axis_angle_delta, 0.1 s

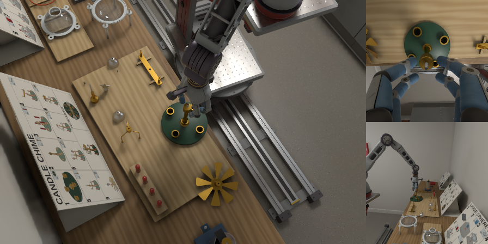R 519 -462 141, 1 -1 -100, -99 -12 -1, 35, tips 18 -25 146, 18 26 147, -18 24 146, -18 -25 147. Base. Camera 928 -747 1143, -34 22 -92, 39 92 7

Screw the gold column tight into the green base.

position: -0.8 -0.3 0.0; rotation: 0.00 0.00 1.00 28.5; gripper: 3.5; thumb: 0.0 0.0 0.0; index: 0.0 0.0 0.0; middle: 0.0 0.0 0.0; ring: 0.0 0.0 0.0
base: 0.0 0.0 0.0
